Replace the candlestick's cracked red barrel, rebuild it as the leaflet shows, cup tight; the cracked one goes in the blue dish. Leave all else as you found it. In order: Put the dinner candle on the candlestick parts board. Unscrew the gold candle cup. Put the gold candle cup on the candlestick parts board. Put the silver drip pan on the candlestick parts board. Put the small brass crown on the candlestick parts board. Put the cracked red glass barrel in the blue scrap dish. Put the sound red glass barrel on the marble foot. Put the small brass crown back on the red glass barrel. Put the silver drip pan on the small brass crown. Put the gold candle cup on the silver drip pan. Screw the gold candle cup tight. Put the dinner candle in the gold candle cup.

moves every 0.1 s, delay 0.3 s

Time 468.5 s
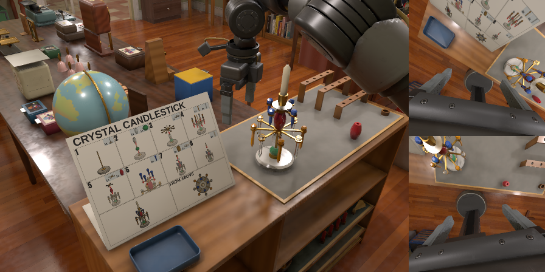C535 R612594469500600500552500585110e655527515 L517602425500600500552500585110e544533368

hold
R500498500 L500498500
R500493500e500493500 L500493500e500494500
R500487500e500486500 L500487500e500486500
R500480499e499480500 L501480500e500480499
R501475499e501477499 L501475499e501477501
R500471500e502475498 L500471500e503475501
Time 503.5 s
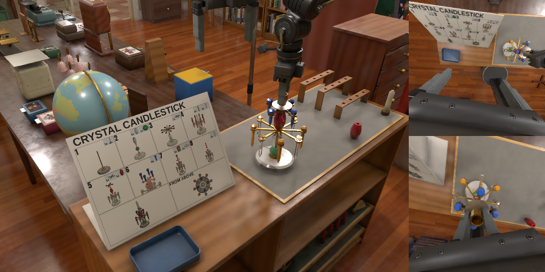C535 R556623476500600500545500589028e610535497 L508563426500600500588500548110e535488369

R500500500500440500500e499485491
R500500500500440500500
R500500499500441500500
R500500500500441500500
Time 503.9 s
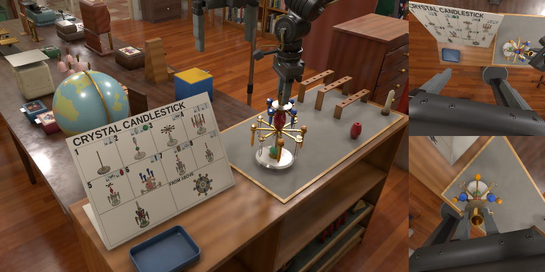C535 R556623476500600500475500597028e610530495 L508563426500600500588500548110e535488369

R500500500500440500500e500496497
R500500500500441500500e500500500
R500500500500441500500e500500500
R500500500500441500500e500500500
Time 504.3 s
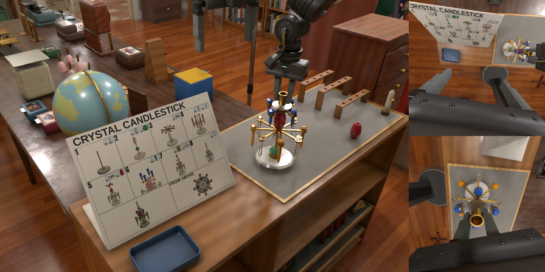C535 R556623476500600500411500546028e610524492 L508563426500600500588500548110e536489369

R500500500500441500500e500502501
R500500500500441500500
R500500500500441500500e500500500
R500500499500440500500e500502501
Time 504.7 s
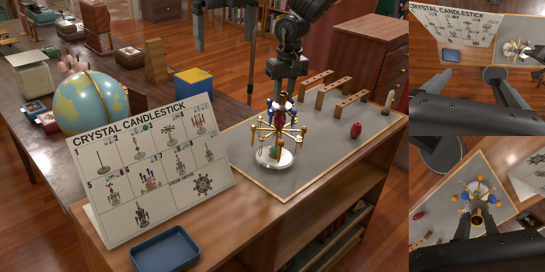C535 R556623476500600500406500465028e610524491 L508563426500600500588500548110e536488369

R500500500500440500500e500501501
R500500500500440500500e500500500
R500500499500441500500e501500501
R500500499500441500500e501500501
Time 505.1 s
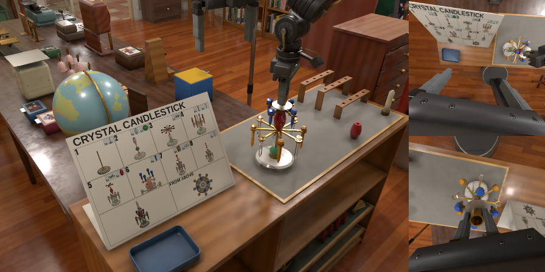C535 R556623476500600500462500407028e610524491 L508563426500600500588500548110e536489369

R500500500499440500500e500500500
R500500500499440500500e500500500
R500500499500440500500e500500500
R500500500500440500500e500499500
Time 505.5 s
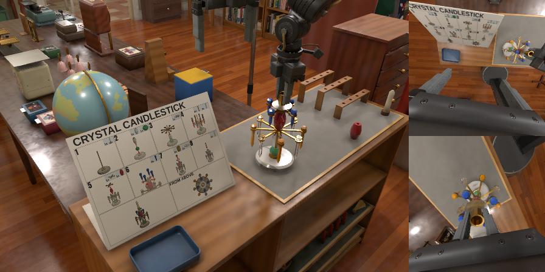C535 R556623476500600500544500410028e610524491 L508563426500600500588500548110e536489369

R500500500500440500500e500499500
R500500499500445500514
R500500500500463500508
hold
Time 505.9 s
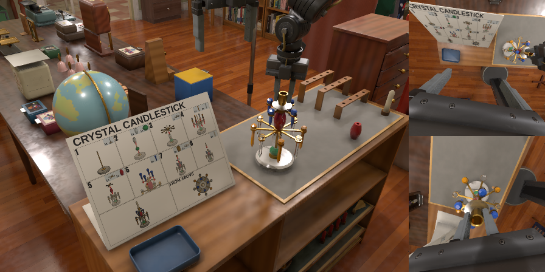C535 R556623476500600500596500472028e610524491 L508563426500600500588500548110e536488369

hold
hold
hold
R500500500500504500500
